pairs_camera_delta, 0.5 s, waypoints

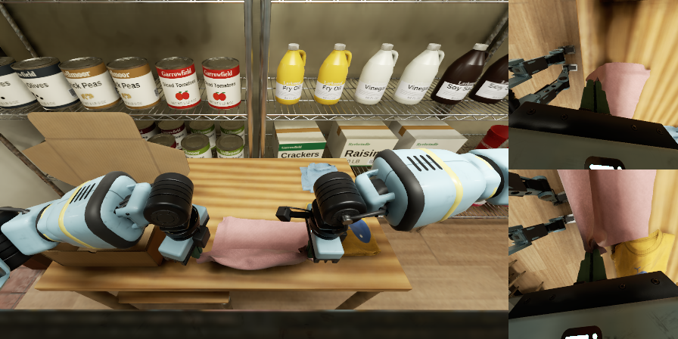R 140 199 477, -1 72 69, 1 -69 72, 2. L -141 200 477, 0 71 70, 27 -67 69, 2. Base. Head 0 44. Camera 1439, 0 -72 -69

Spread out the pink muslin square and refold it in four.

R: position x=+0 y=-11 z=-2 rotation rx=+0.5 ry=+0.0 rz=+0.0 grip=+3 | L: position x=+0 y=-10 z=-2 rotation rx=+0.5 ry=+0.0 rz=+0.0 grip=+4 | base forward=+0 left=+0 turn_left=+0.0 | head pan=+0.0 tilt=-0.1
